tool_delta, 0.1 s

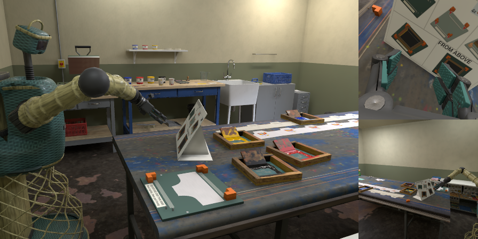R -110 411 1578, 68 67 28, 39 -1 -92, 73. Base. Camera 597, 0 26 97, 100 -1 0

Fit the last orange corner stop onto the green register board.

R524456523500502500500 B500500500
